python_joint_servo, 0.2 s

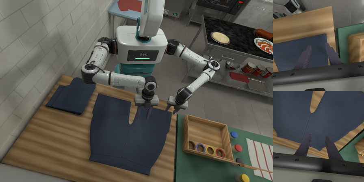R joints 103 18 -93 98 -97 89 -95, 503 -35 1039, 33 -4 -94, 9 100 -1, 50. L joints 91 51 -98 110 -92 83 -145, 432 223 917, 0 0 -100, 41 91 0, 50. Torso joints 389. Base. Camera 786 -232 1805, -52 21 -83, 15 98 15
right.servo_j([1.798, 0.307, -1.619, 1.704, -1.695, 1.545, -1.654])
right.gripper.move(0.050)
left.servo_j([1.591, 0.882, -1.719, 1.915, -1.604, 1.441, -2.527])
left.gripper.move(0.050)
torso.move(0.389)
base.move(0.000, 0.000, 0.000)

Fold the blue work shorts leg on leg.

right.servo_j([1.763, 0.277, -1.670, 1.623, -1.817, 1.474, -1.659])
left.servo_j([1.583, 0.882, -1.722, 1.913, -1.612, 1.434, -2.527])
